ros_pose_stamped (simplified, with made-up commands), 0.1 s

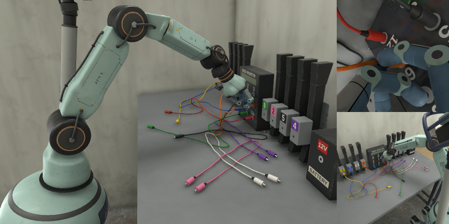R 617 173 96, 58 -1 -81, 81 -1 58, 24, tips 0 28 102, 8 -13 129, -8 -13 129. Base. Camera 199 -788 447, 9 94 -33, 99 -12 -6
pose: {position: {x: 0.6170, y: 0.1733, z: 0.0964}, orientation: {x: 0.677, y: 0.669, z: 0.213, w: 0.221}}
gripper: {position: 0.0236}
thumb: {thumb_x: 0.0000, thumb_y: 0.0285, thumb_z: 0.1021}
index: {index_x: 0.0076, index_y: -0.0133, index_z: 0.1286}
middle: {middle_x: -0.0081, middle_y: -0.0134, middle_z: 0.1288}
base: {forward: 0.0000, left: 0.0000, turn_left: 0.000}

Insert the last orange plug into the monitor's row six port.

pose: {position: {x: 0.6237, y: 0.1736, z: 0.0964}, orientation: {x: 0.676, y: 0.669, z: 0.215, w: 0.222}}
gripper: {position: 0.0086}
index: {index_x: -0.0095, index_y: -0.0041, index_z: 0.1221}
middle: {middle_x: 0.0098, middle_y: -0.0036, middle_z: 0.1228}
base: {forward: 0.0002, left: 0.0000, turn_left: 0.000}
